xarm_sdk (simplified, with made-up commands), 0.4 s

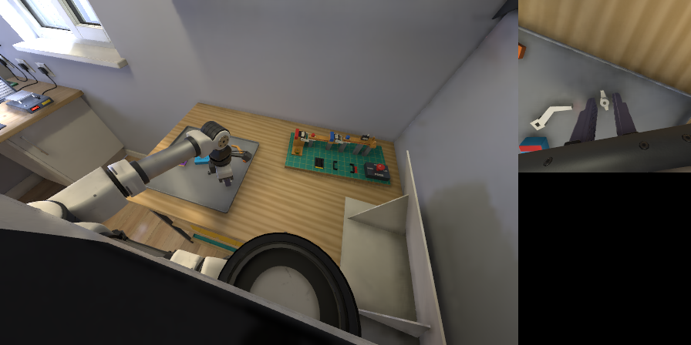R 548 253 20, 0 0 -100, -82 -57 0, 23. Base. Head 18 54. Camera 239 23 572, 56 18 -81, 31 -95 0
arm.set_servo_cartesian([547.6, 253.3, 19.6, 180.0, 0.1, -55.5])
arm.set_gripper_position(178)
base.move(0.0, 0.0, 0.0)
head.move(18.3, 54.0)

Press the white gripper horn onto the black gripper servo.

arm.set_servo_cartesian([547.4, 253.2, 19.6, 180.0, 0.1, -55.8])
arm.set_gripper_position(23)
